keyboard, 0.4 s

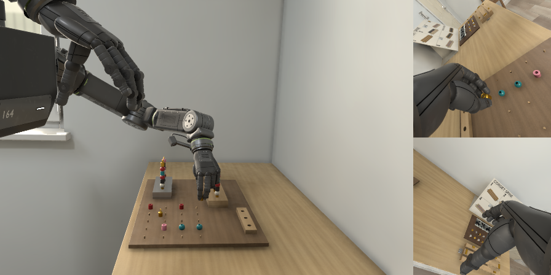R -137 38 416, 0 100 0, 100 0 -9, 81, tips 13 -10 103, 18 89 104, 3 90 105, -11 90 102, -24 88 86. L -3 319 817, 1 100 0, -26 0 97, 5, tips 13 -31 105, 20 -50 105, 5 -48 105, -9 -35 51, -18 -34 47. Base. Camera 416, 1 20 98, 100 -3 0

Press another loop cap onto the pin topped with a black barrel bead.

L> a38 r44 w71 x5 thumb -1 0 -1
